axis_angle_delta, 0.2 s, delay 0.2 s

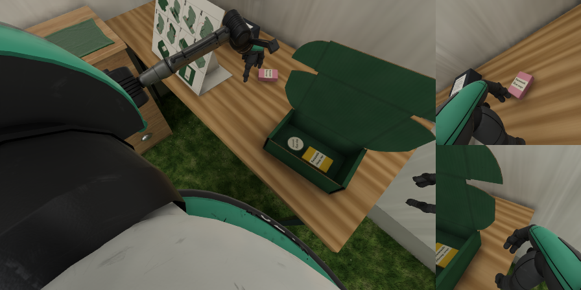R 405 -277 902, 7 49 -87, 99 -11 1, 45, tips 15 17 124, 24 77 125, 6 77 125, -10 40 66, -21 39 60. L 593 259 870, -1 0 -100, -100 0 1, 76, tips 15 -1 125, 23 -93 126, 6 -92 125, -10 -40 66, -22 -39 59. Base. Head 35 59. Camera 93 39 1309, 34 30 -89, 57 -82 -5

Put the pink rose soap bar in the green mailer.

right position: 0.0 0.0 0.0; rotation: 0.92 -0.05 0.38 0.1; gripper: 4.5; thumb: 0.0 0.1 0.0; index: 0.0 0.1 0.0; middle: 0.0 0.0 0.0; ring: 0.0 0.0 0.0; little: 0.0 0.0 0.0
left position: 7.2 -1.4 -1.7; rotation: 0.03 -0.04 1.00 13.8; thumb: 0.0 0.0 0.0; index: 0.0 0.0 0.0; middle: 0.0 0.0 0.0; ring: 0.0 0.0 0.0; little: 0.1 0.0 0.0
base: 0.0 0.0 0.0
head: -0.1 -0.1
